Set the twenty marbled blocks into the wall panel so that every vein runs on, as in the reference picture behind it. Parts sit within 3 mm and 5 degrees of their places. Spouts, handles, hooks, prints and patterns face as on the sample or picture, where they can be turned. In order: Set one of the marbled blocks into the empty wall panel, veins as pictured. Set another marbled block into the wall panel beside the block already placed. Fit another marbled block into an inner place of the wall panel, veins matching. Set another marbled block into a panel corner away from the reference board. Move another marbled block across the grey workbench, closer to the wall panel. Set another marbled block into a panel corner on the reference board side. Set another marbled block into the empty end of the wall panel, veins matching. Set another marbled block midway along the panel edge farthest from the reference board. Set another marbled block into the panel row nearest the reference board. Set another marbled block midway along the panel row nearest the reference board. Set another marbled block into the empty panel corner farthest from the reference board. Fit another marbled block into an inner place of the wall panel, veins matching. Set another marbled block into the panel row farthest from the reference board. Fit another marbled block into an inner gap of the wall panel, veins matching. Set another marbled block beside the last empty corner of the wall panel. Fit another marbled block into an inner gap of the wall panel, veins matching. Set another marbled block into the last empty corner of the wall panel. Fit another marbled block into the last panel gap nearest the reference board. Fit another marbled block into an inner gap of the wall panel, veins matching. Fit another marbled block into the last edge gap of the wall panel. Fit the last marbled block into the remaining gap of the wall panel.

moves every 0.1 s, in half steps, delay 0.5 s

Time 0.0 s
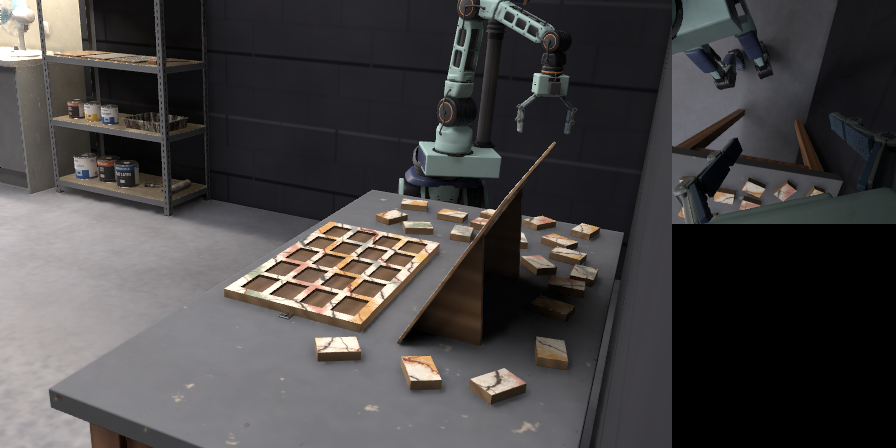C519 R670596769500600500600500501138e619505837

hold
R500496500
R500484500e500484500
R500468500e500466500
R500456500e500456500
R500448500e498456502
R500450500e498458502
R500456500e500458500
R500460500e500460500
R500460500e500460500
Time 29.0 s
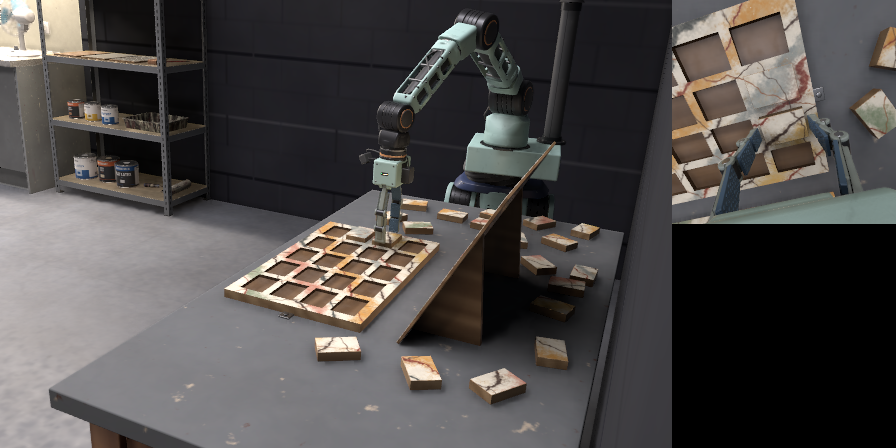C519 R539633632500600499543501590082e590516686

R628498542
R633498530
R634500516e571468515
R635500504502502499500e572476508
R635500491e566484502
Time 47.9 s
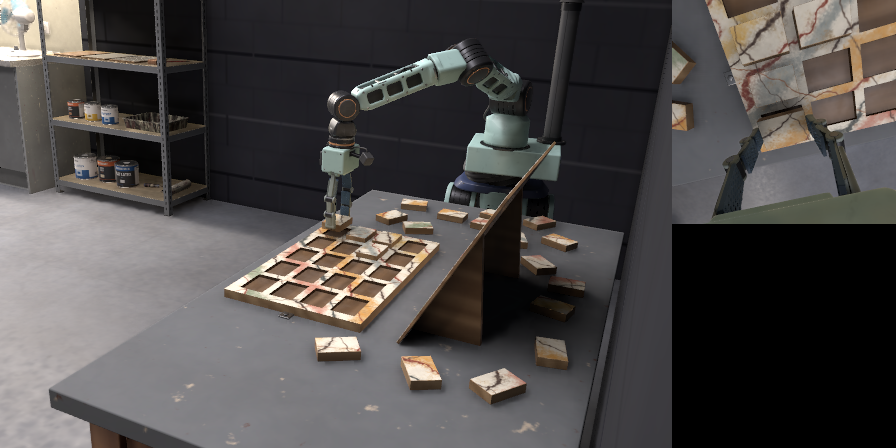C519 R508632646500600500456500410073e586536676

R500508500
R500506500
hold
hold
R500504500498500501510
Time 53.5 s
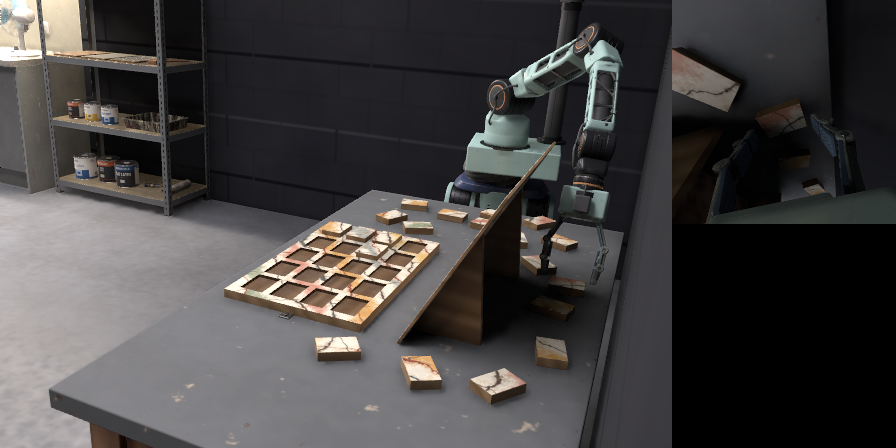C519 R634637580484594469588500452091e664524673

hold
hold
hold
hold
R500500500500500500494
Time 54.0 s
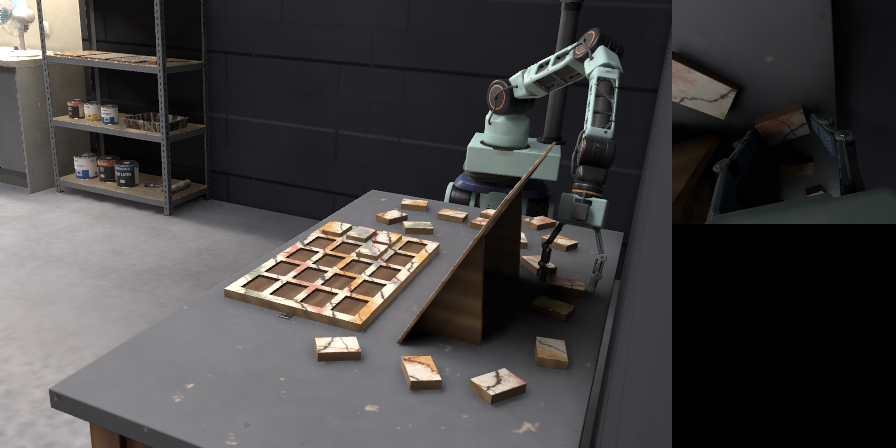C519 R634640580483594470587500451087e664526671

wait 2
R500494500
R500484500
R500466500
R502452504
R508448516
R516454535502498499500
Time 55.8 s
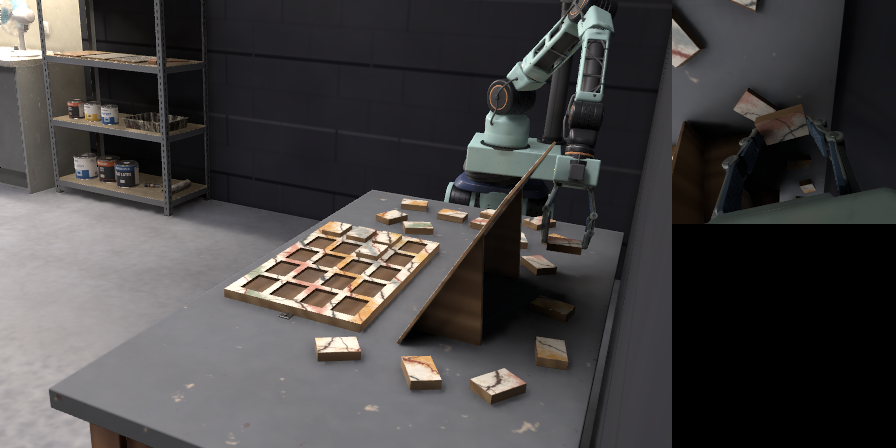C519 R637625606489594468595500468074e661500692

R412510564502464499500e415496524
R411520562500464500500e412506517
R421532552500470500500e418516507
R441540538500478500500e430524496
R464540521500486500500e447524489
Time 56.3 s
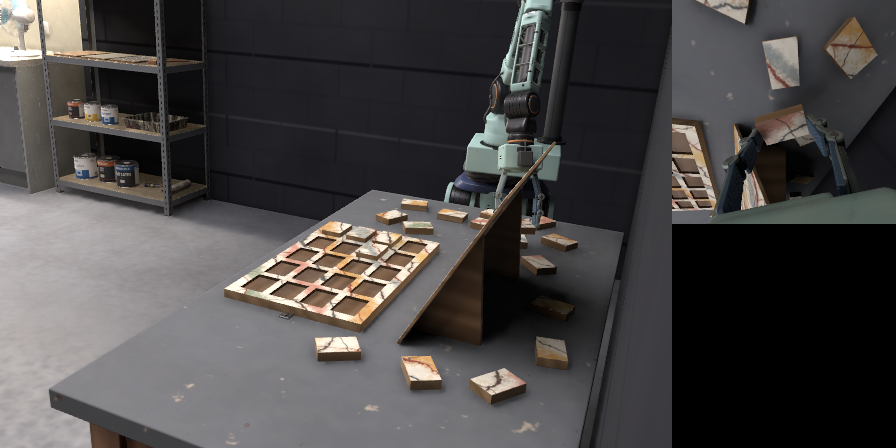C519 R616625633502594466600500504074e630487704

R485536510
R496526505
R500516500
hold
R500502500
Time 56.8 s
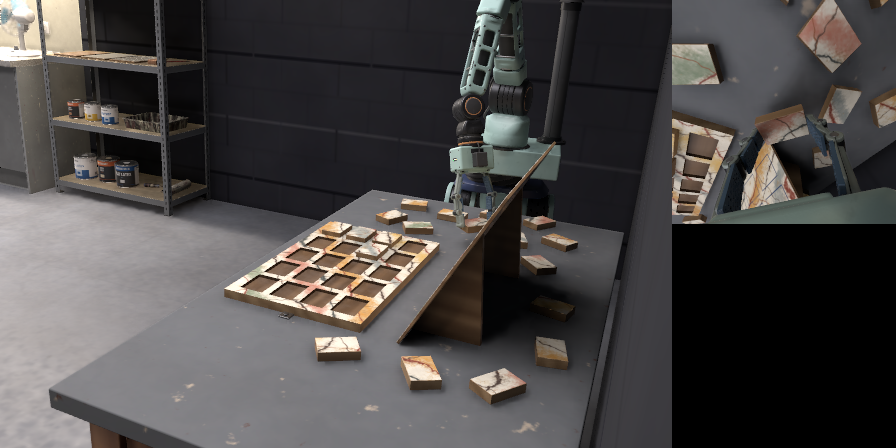C519 R595631647512594468595499533074e608489708

hold
hold
hold
hold
R500502500
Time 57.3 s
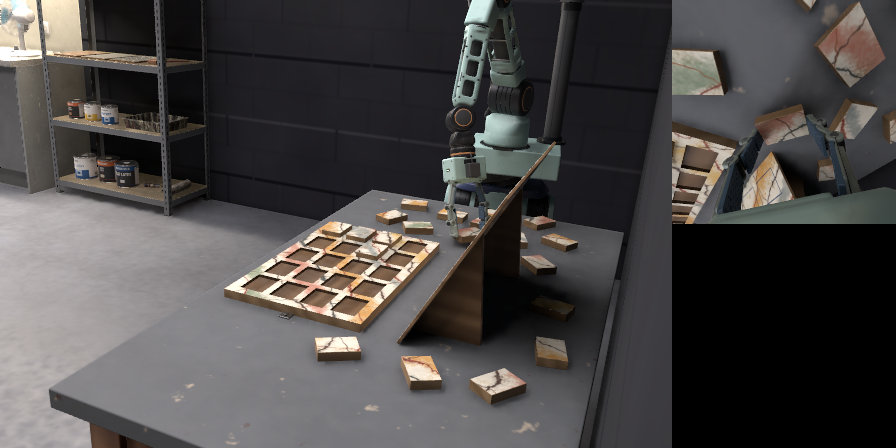C519 R592637649512594468594500535074e602493706

R500506500
R500510500
R500510500
R500508500
R500506500
R500504500
R500502500
R500502500
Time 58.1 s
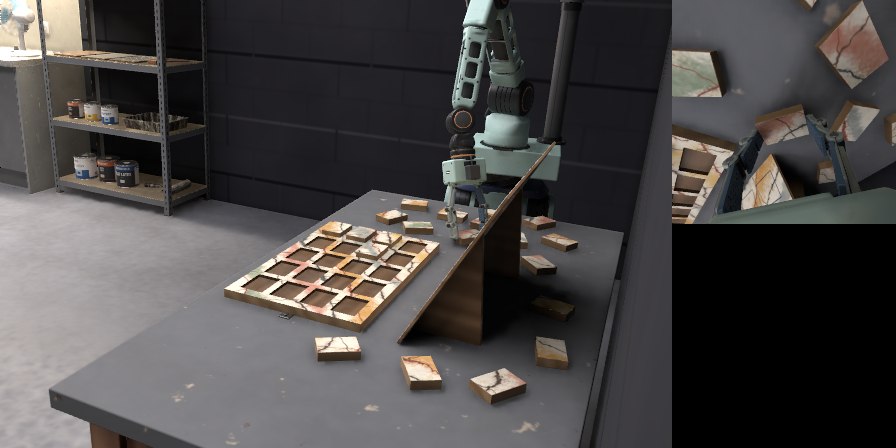C519 R593639649512594468594500535074e600494705

hold
hold
R500502500500500500515
R500500500
R500496500
R500488500
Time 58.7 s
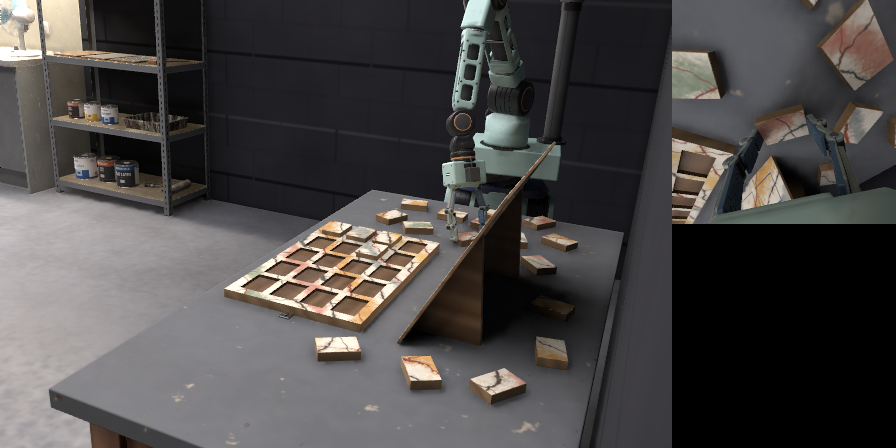C519 R593640649512594468594500535074e599495705

R500478500
R501468502500498500500
R501464511503494501500
R507466521506486503500
R524474537513470507500
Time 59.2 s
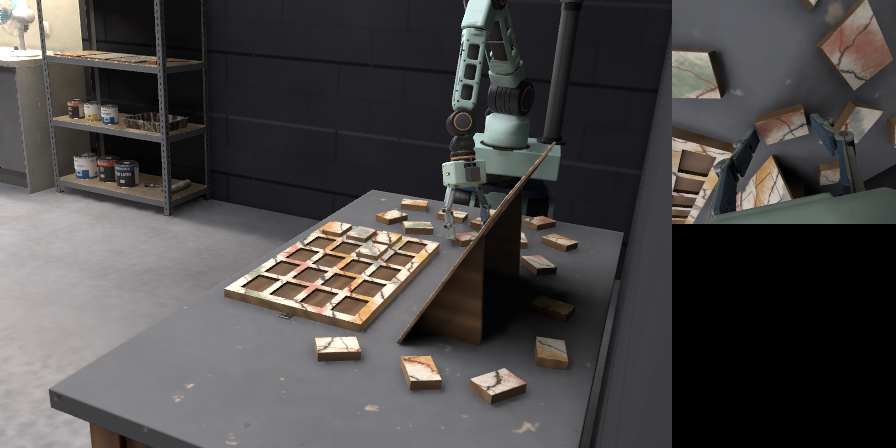C519 R593640649512594468594500535089e599494705

R546482550519454510500
R577490543524438517500
R601496524527430522500
R608500496526426527500
R604500471520426530500
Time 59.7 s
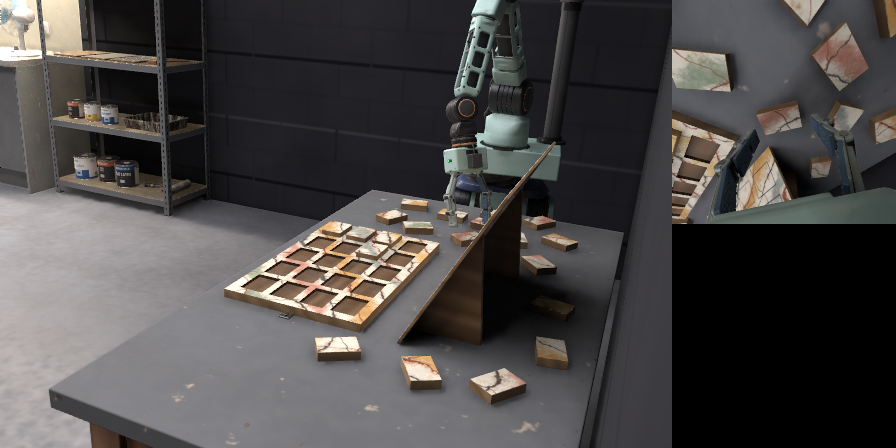C519 R593632651512595470592500540089e608489708

R597500447515426533500
R586500428511426535500
R575500411505424536500e600538462
R561502401501424536500e594540469
R543500392495424534500
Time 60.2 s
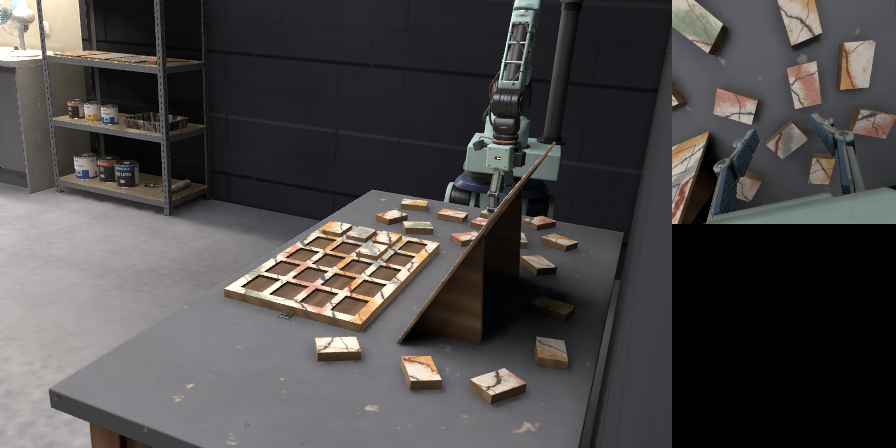C519 R617629658502600498550500587089e628486706

R528500384489426535500
R514498380484426533500
R503498381481430528500
R490500381482442521500
R482500383485456515500
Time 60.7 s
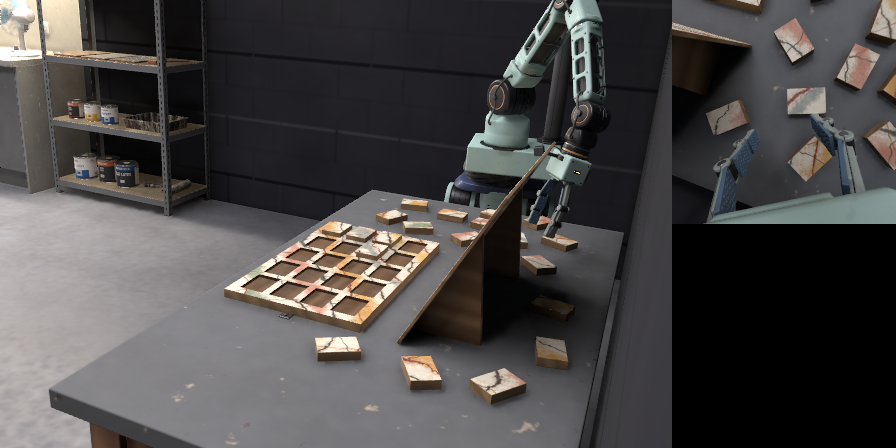C519 R637629636470595495482500598089e654494696

R474500385490472507500
R463500386495486503500
R455502388496496500500e452546437
R453504392
R449506394
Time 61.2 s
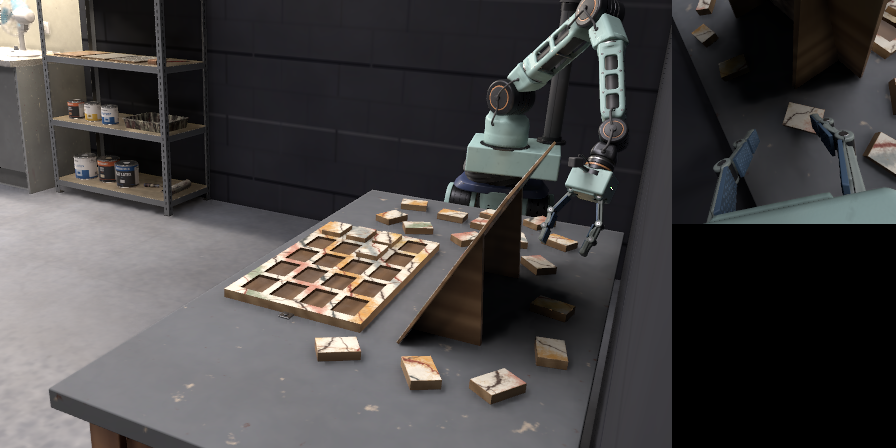C519 R639629604459582460429499570089e669505691

R442508397
R443510408497500499500
R451512424
R466510448
R475508470
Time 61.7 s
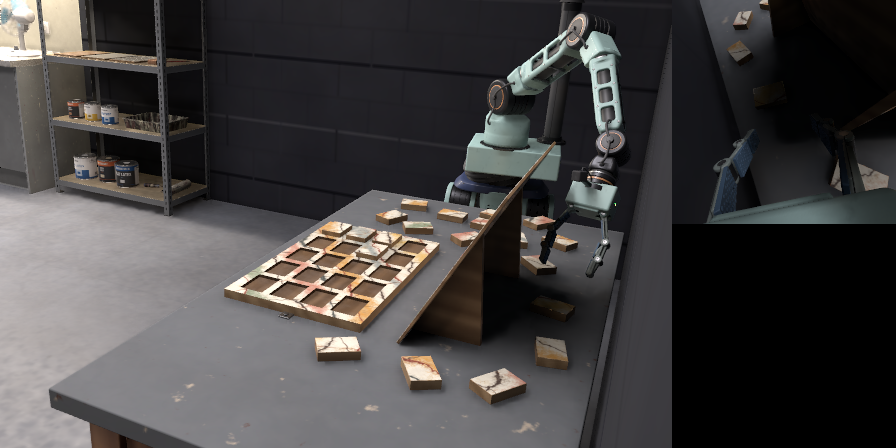C519 R630629574461579453423499563089e659517676

R486506487
hold
R500502500
hold
hold
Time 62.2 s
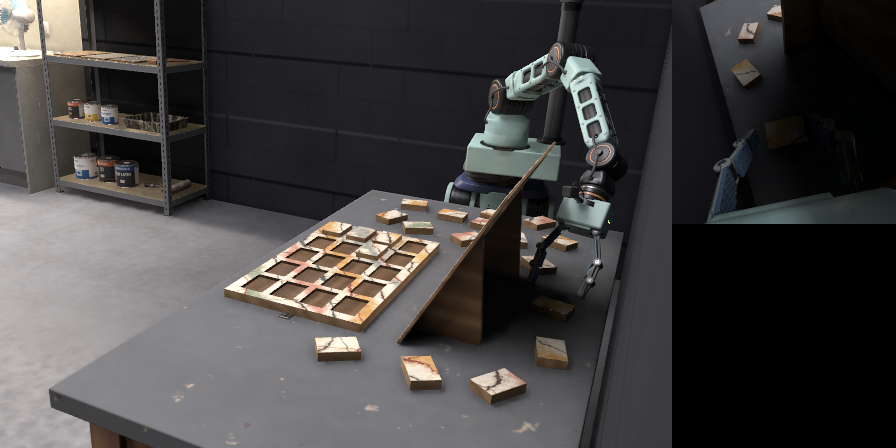C519 R619631553461579453423499563089e645533663

R502508499
R502518499
R504526498
R504528498
R503524501
R500518500
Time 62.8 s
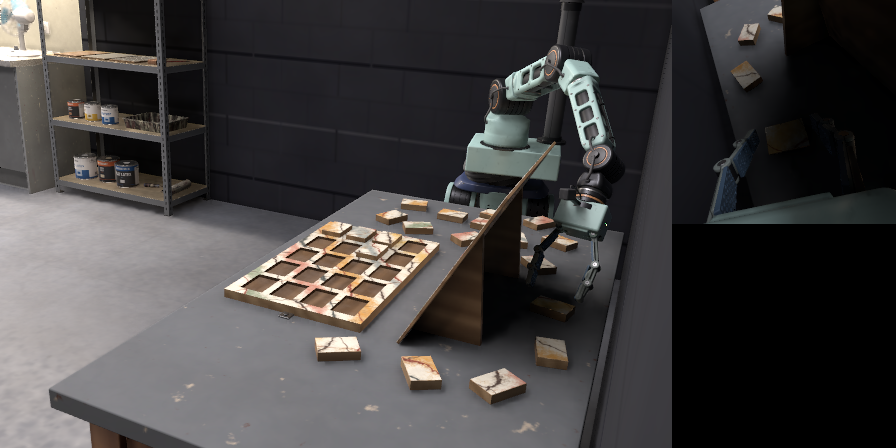C519 R618632552461579452423500563089e644535663

hold
R500502500500500500479
hold
hold
hold
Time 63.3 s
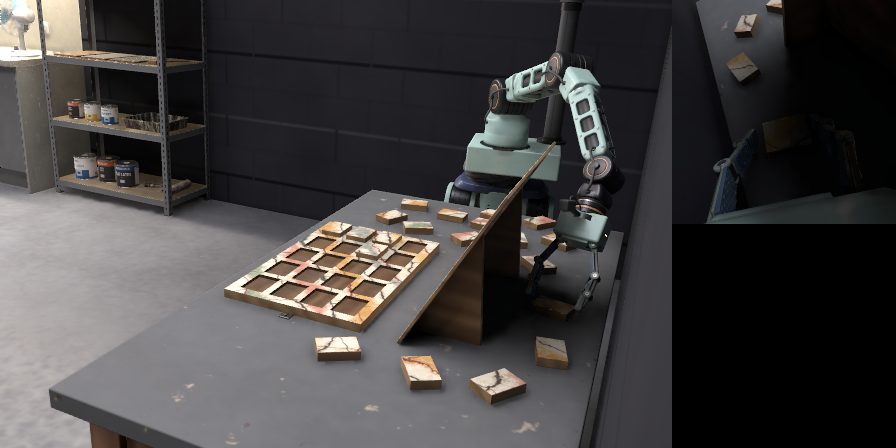C519 R618638552461579452423500563089e645539661

hold
hold
hold
R500496500
R500488500
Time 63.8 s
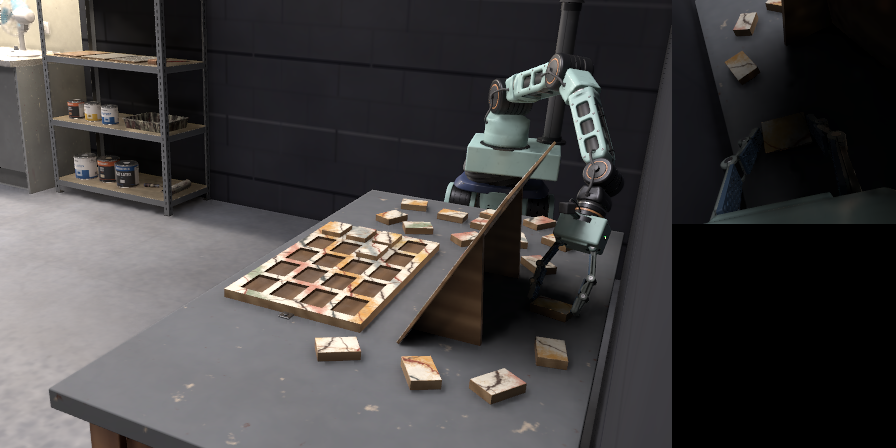C519 R618639552461579452423500563074e645540661

R498474501
R502464504
R510462515500498500500
R521466532502496499500
R533472559502494499500
R546480584503492501500
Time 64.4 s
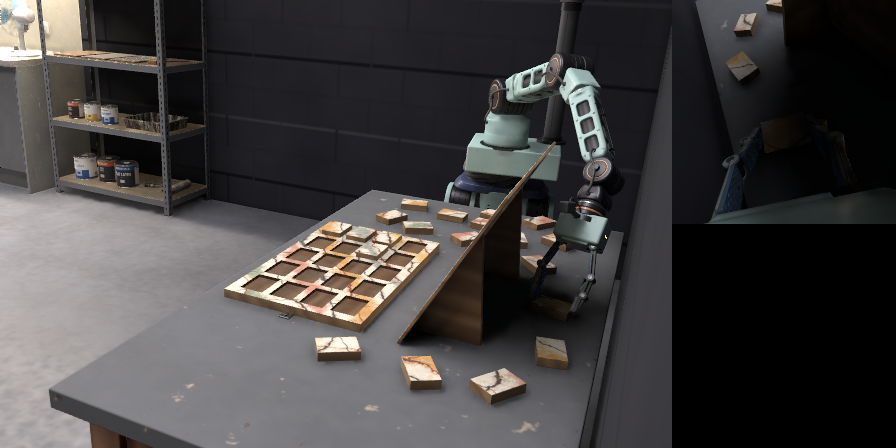C519 R618638552461579452423500563073e645539661

R551488606503494501500
R549494619e574432568
R538498629502510499500e582446570
R525498631502520499500
R509500635503528501500
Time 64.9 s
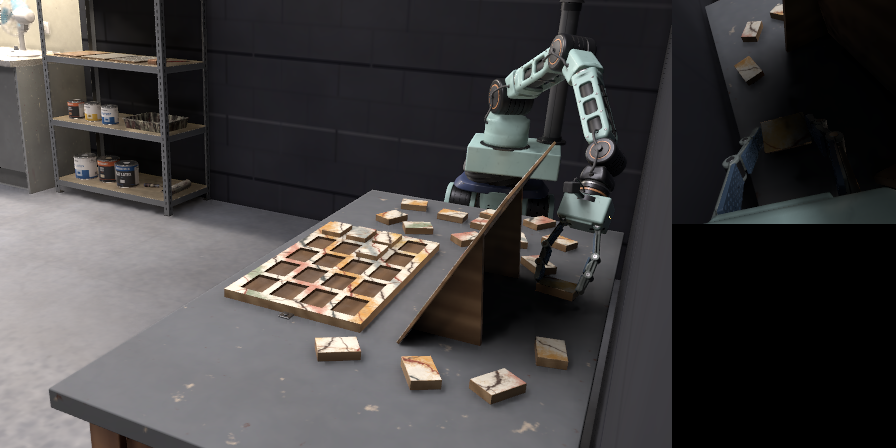C519 R623629559463579451421501561073e647526667

R494500632503532501500
R475500630503536501500
R458500628503538501500
R438500620501538502500
R421500609501540502500e505488522
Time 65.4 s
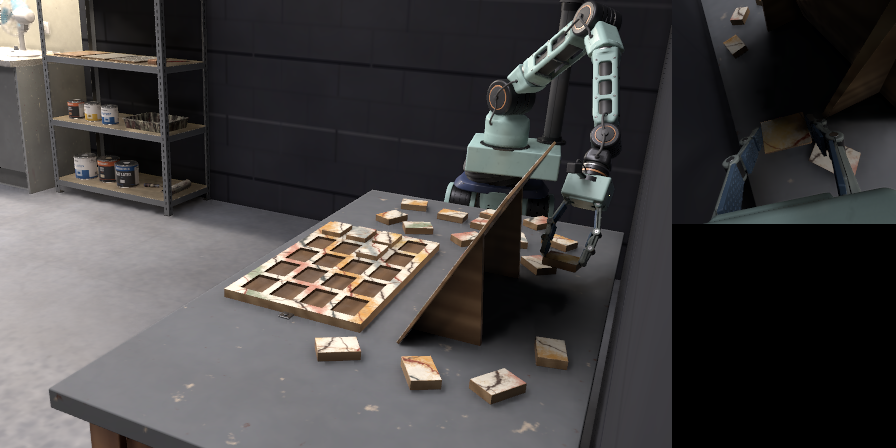C519 R634627592462580453423501563073e667509685

R402500594503542501500e488492502
R389500578503542501500e470494482
R377500555501544502500
R369500534501546502500
R370502507501546502500
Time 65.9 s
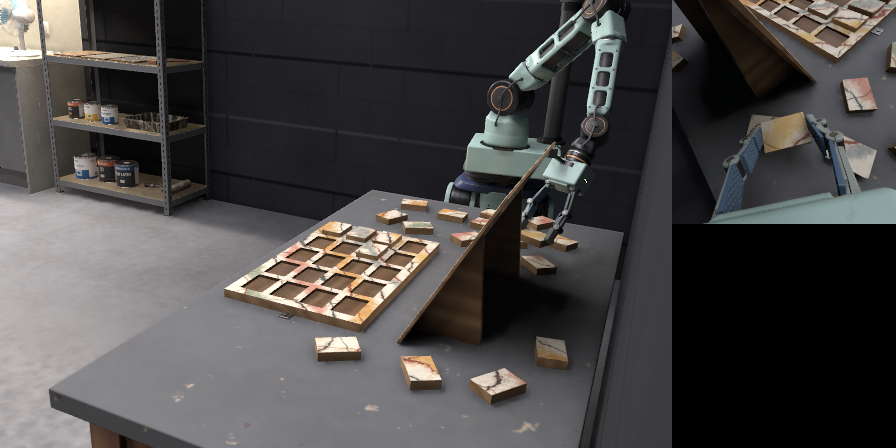C519 R625627626450580467446501584073e676502700

R368500485499546503500
R375500459499548503500
R385500440498548501500
R402504429498546501500
R422506428499540503500
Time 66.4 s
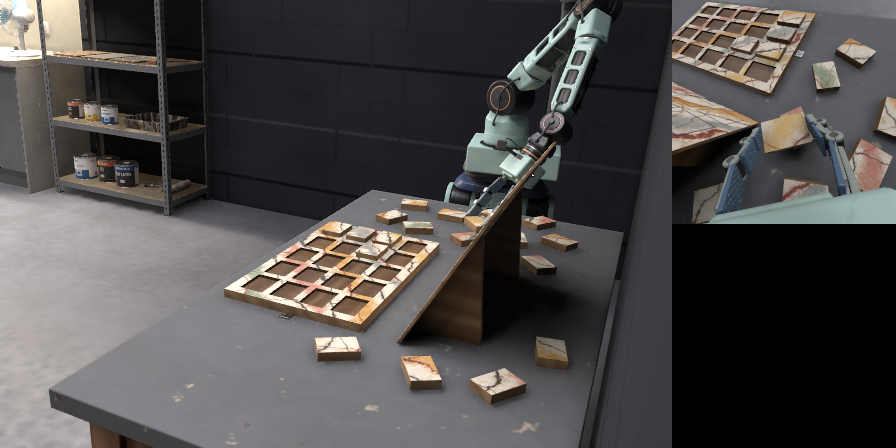C519 R595627645441580490483500599073e666501694

R449508441499528503500
R469510458496518502500
R486506478496508502500
R495506491
hold
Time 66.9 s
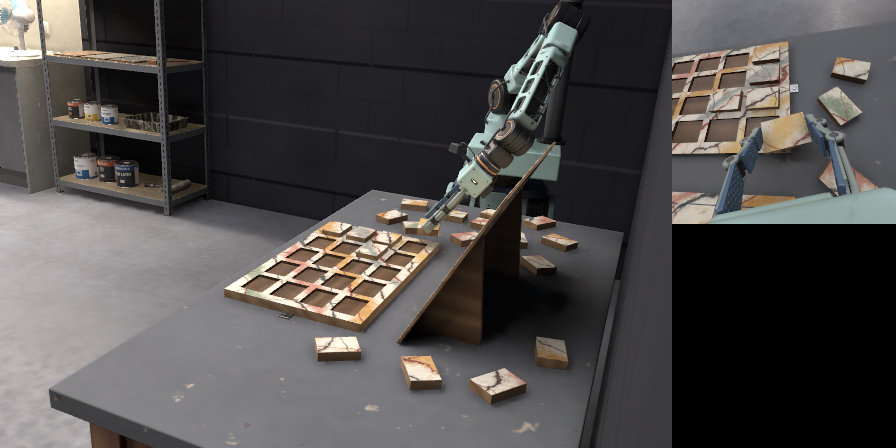C519 R564628633442579518529499596073e641514674

hold
R500500500
hold
hold
hold
